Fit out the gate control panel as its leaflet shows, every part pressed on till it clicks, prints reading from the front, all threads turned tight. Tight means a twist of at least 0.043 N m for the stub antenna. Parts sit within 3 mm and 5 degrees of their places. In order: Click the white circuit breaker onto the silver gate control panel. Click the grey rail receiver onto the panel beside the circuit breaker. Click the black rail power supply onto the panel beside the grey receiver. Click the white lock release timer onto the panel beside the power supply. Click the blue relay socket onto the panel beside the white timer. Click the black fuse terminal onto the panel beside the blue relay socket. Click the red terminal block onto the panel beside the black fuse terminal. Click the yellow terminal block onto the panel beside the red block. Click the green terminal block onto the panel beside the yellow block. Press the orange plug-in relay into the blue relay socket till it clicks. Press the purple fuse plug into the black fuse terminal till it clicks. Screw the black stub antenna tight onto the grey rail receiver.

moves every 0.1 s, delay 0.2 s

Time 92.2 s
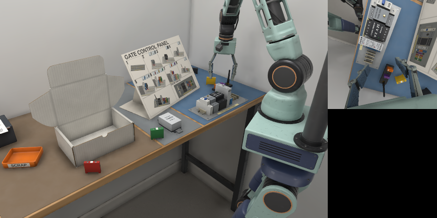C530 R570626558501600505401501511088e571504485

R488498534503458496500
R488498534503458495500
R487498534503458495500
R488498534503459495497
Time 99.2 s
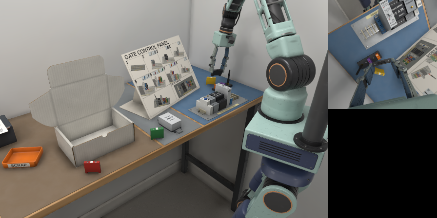C530 R571625571486599496405485472057e581509499

R513506468488540499500
R513511468487539498500
R513517468486538498500
R512521471487534497500
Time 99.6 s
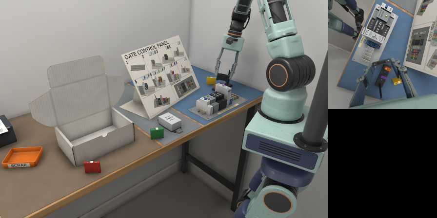C530 R577627557481598488407486533057e581506496

R511522477490529497500
R506520485494518498500
R504517492497509499500
R501510497498504499500
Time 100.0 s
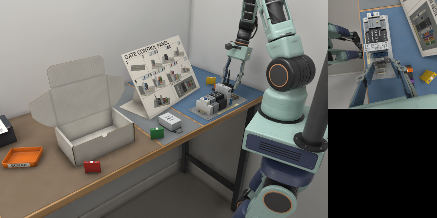C530 R582636546478596482432498574057e580509498

R500504500499501500500
hold
hold
hold
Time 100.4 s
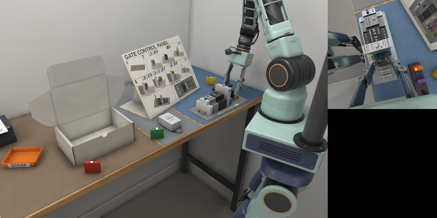C530 R583640545477595481436501577057e579510500

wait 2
R498501499
R497503498
R497506499500499501500
R499508500
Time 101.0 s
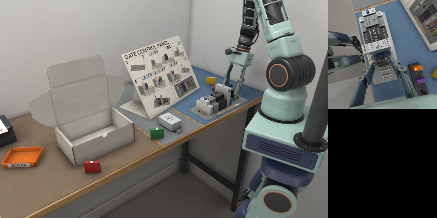C530 R582640545477595481436500577057e579510500

R500509501
R500509500
R500509500
R500508500
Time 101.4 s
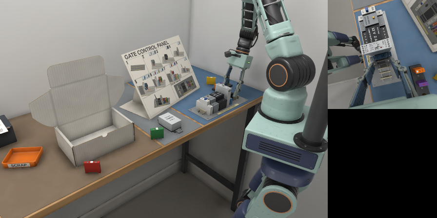C530 R582643545477595480435500576057e579512503

R500508500
R500510499
R499514499
R499517499
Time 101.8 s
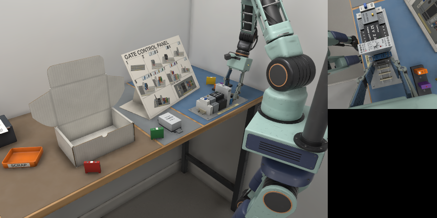C530 R582646545476595480435499576057e579513504

hold
hold
R499512500
R499507500
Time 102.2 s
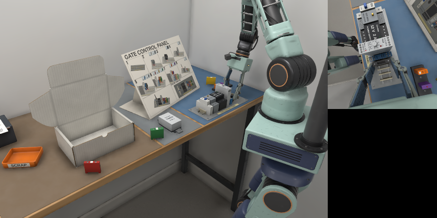C530 R582646545476595480435499576057e579513505

R499505500
R500503500
R500502500
hold
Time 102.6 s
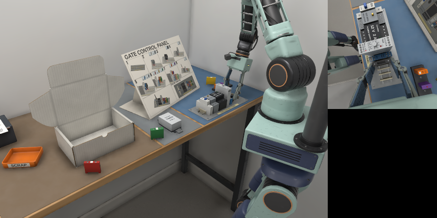C530 R582646545476595480435500576057e579513504

hold
R500501500
R500500500
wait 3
R500499500500500499516
hold
hold
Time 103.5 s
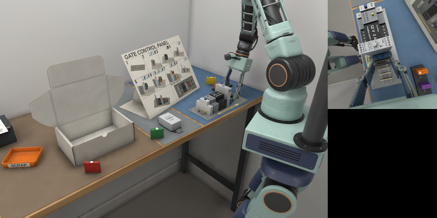C530 R582646545476595480435500576057e579513504

hold
R500501500
hold
R500500500
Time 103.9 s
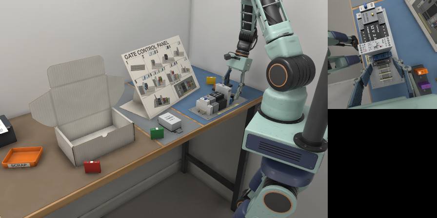C530 R582646545477595480435500576073e579513503

R500499500
R500494500
R499488500
R497477498501498500500
R494464495502496501500
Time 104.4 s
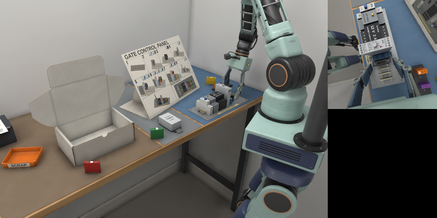C530 R582644545477595480435500576073e579511502

R489455489504492501500
R482454483506486501500
R473462475508479502500
R465474468511473502500
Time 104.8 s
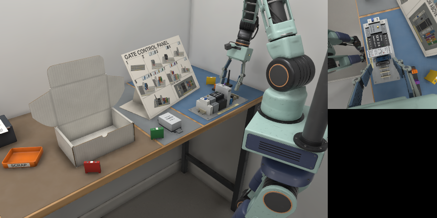C530 R578628541478596483429496570073e582501486

R460486463513468502500
R456494460514465501500
R454499459513464501500
R453502459513463500500
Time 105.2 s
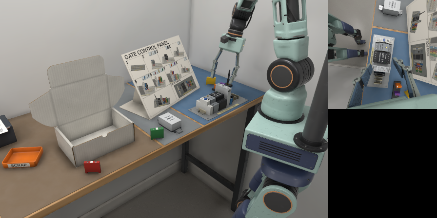C530 R563618527480598492407484532073e590492465

R452503460513463499500
R450503461513463498500
R452503461512464497500
R454502459512464496500
